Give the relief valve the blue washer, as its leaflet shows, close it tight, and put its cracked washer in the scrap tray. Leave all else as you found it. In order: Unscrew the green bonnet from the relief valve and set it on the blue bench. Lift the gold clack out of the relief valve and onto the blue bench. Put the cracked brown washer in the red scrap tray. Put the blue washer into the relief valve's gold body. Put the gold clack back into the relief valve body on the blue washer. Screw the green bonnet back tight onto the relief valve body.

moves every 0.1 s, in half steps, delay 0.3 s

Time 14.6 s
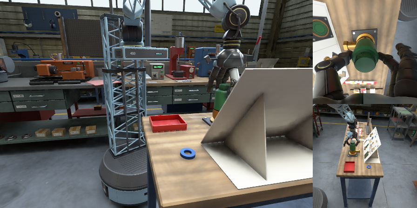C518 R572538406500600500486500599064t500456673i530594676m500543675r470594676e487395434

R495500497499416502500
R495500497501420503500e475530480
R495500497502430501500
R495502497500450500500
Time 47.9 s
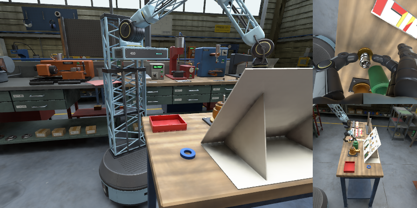C518 R622564429504600492542491410036t500470658i530599675m500529661r470599675e553408475

R501512503
hold
hold
hold
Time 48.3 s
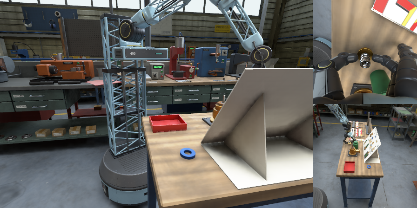C518 R622569429504600491540490409036t500470658i530599675m500529661r470599675e555412475

R498498499
hold
R498498499
hold
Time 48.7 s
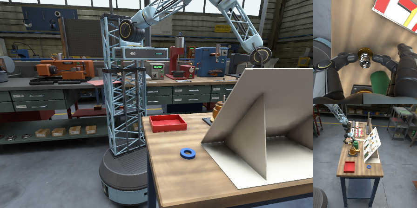C518 R622570429504599491540490409036t500470658i530599675m500529661r470599675e556412475

hold
R500500500t500506497m500492497
R500502500t500502499m500497499
R498502499t500499500m500501500
hold
Rt500498500m500501500
R500498500t500496500i500509494m500503500r500509494
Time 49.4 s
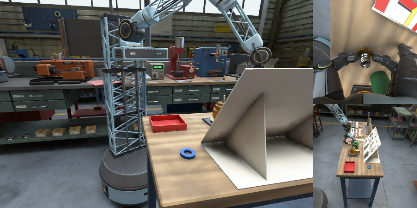C518 R622571429504599491540490409036t500470658i530599675m500529661r470599675e556413475

R500486500t500493501i500515491m500506501r500515491
R500470500t500493502i500519487r500519487
R500446500i500514490m500504501r500514490
R499430502500502500500i500505495m500502501r500505495
R497418501498508495500i500505496r500505496
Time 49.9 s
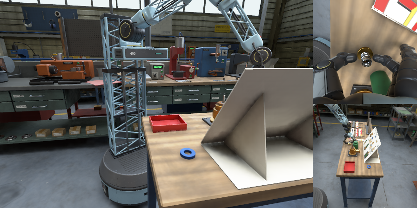C518 R622570429504599491540490409042t500466658i530607670m500532661r470607670e555412475

R495412502495518488500i500506495r500506495
R493406501492524485500
R491406500491528482500
R488412498491530479500i500501499r500501499
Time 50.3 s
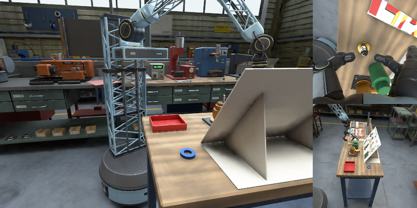C518 R622556429506599490537488408051t500462660i530620661m500536662r470620661e551401478

R482420495491528479500
R475430491492526480500
R472444489494524481500
R465464486496520482500i500502498r500502498
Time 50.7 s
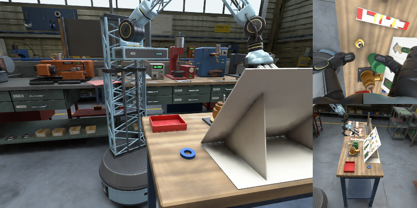C518 R621536428517597481515479403051t500462660i530624658m500536662r470624658e544384488

R457482484496520482500
R444494477497522480500
R436500475496524478500
R431502472497526476500
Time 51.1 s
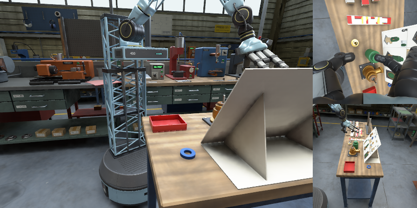C518 R615523426527592473494473404051t500462660i530623658m500536662r470623658e536372494

R429502471499526472500
R429500472497524471500e440486446
R426502470497524471500e442490447
R427504471500522470500e443496445
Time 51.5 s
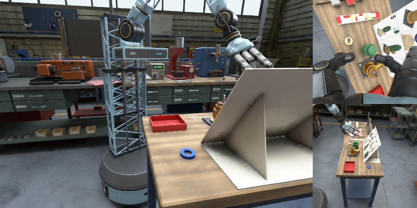C518 R602522421536587465472474408051t500462660i530623659m500536662r470623659e528367491

R427504471502522471500e443500445
R433504473502518474500e448504445
R442508476501514476500e454512446
R456522481501512480500e468524445
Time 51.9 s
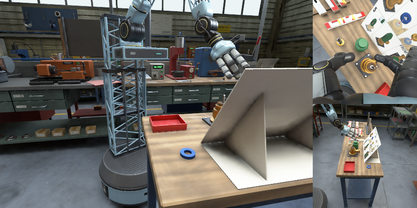C518 R586523414546577456451481415051t500461660i530623659m500536662r470623659e516365479

R465538486502510483500e484534444
R478544491501508485500e497542446
R487546495500508487500
R495536497500506491500
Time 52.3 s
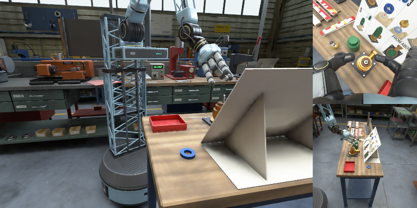C518 R574525409553569451438492422051t500462660i530623659m500536662r470623659e507367468

R496524498501504494500
R498512499
hold
hold
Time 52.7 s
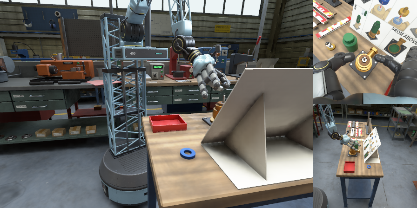C518 R571534407556565449433499425051t500462660i530623659m500536662r470623659e507376458

hold
hold
hold
hold
hold
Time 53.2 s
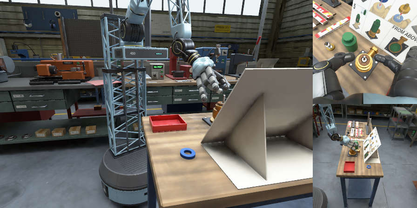C518 R570535407557564448433500426051t500462660i530623659m500536662r470623659e508378456

hold
R502500501
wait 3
R503512499
R505526496
R505542496
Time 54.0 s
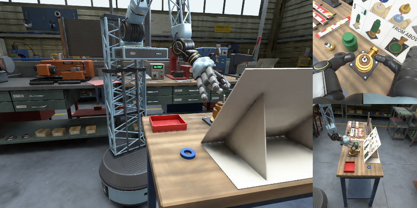C518 R571535407557564448433500426051t500462660i530623659m500536662r470623659e508378456

R503548499
R500540500
R500528500
R500520500
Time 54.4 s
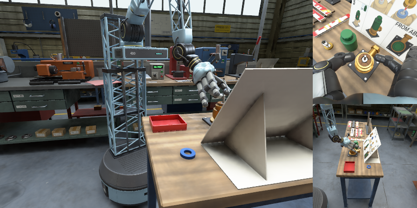C518 R572542406557564449433500426051t500462660i530623659m500536662r470623659e510382453

R500514500
hold
R498502499
hold
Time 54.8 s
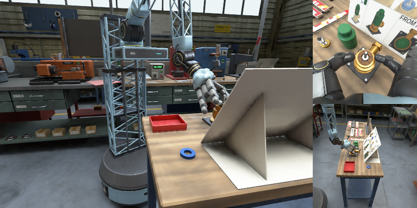C518 R572548406557564448433500426051t500462660i530623659m500536662r470623659e512389449

R500500500
Rt500502498i500502498m500498498r500502498
Rt500506498m500495498
Rt500509498m500492498
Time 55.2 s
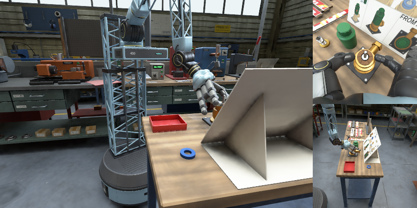C518 R572548406557564448433500426051t500462660i530623659m500536662r470623659e513390449

Rt500510499m500490499
Rm500494500
Rt500503500m500498499
Rt500505498i500501499m500496497r500501499
Rt500506497i500497503m500492496r500497503
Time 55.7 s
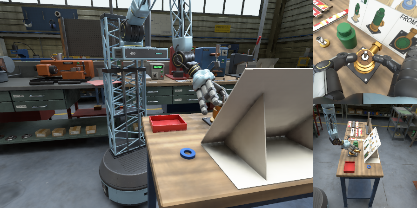C518 R572548406557564448433500426038t500469658i530622660m500530661r470622659e513389449

Ri500493506r500493506
Rt500504498i500492506m500496499r500492506
Ri500495504r500495504
hold
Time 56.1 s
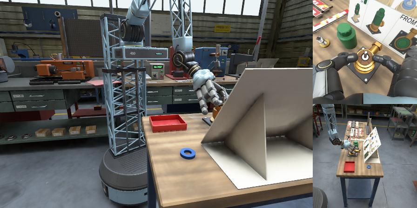C518 R572548406557564448433500426036t500470659i530620661m500530660r470620661e513389449

Ri500498501m500495499r500498501
Rt500505497m500494498
R500494500t500506497i500497502m500493498r500497502
R500488500i500493505r500493505
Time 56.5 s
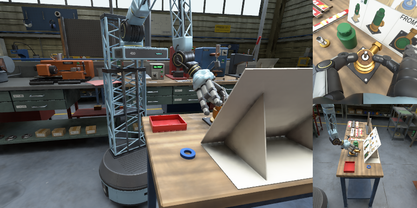C518 R572548406557564448433500426037t500470659i530614666m500530660r470614666e513389449

R500478500t500505498i500492505r500492505
R500470500t500503499i500496502m500495499r500496502
R499456502i500502498m500496499r500502499
R499446502i500502499r500502499e487454534
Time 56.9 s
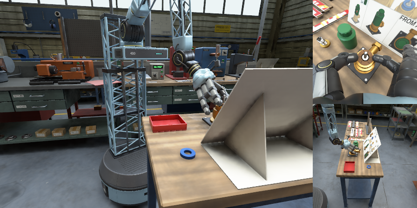C518 R572547406557564448433500426036t500471658i530610669m500530660r470610669e512388450

R498448499497496505500i500499500r500502498e493454539
R494460499495492513500i500499500r500505496e495458540
R480470499491486522500i500501499r500503498
R465474497489480530500r500499500
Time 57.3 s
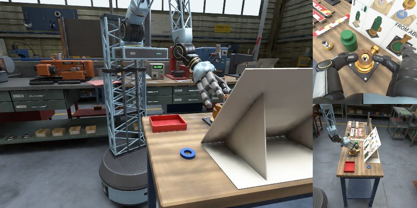C518 R571538406557564448433500426036t500471658i530607670m500530661r470608670e509380455

R452480497488474539500
R442488494485466549500i500499501m500495498r500497502
R438494492485460553500t500504498i500496502m500494497r500495503
R440496493488458553500i500494503m500493497r500492504
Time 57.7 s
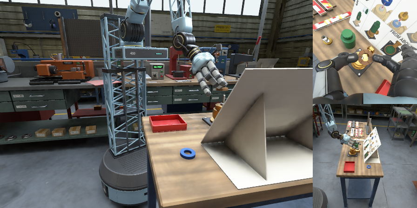C518 R567531406552569450442485420036t500471658i530606670m500530661r470609669e508372464

R440498493491454552500t500505498i500494503m500492497
R442498494493452551500i500493503m500491497r500493503
R445498493494450549500i500494503
R446500494498448546500r500496502
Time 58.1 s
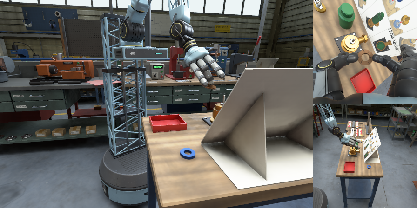C518 R554530405539580455477461411036t500471658i530603672m500530660r470603672e509365473

R454500494502454539500i500498501
R458500494504460531500
R462500496505462525500
R466502496505466521500
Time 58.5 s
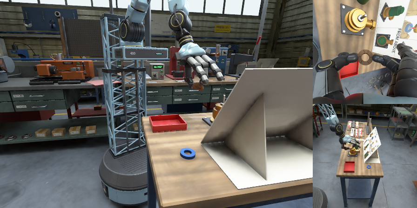C518 R542530404524590463527457414036t500471658i530596676m500530660r470596675e506362475

R469504495506468519500
R471504496507468517500e438508463
R469504495508466515500e442508465
R462510496511460517500e441514462
